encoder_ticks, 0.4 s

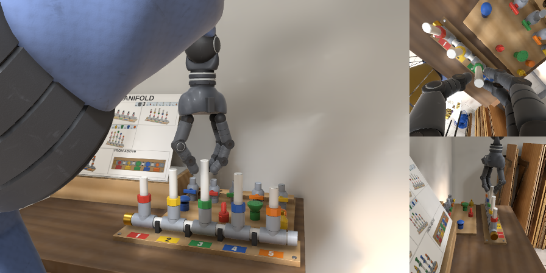R joints 139 29 -124 130 -58 27 -138, 569 -104 1006, 0 0 -100, 81 -59 0, 22, tips 0 -23 176, 15 22 178, -15 21 178. Torso joints 568. Camera -35 -471 1168, 85 51 -14, 51 -86 -1
3627,2372,633,3523,1393,2357,479,22,0,-23,176,15,22,178,-15,21,178,568

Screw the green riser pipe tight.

3627,2374,634,3523,1392,2359,491,9,0,-16,176,15,14,178,-15,14,178,568
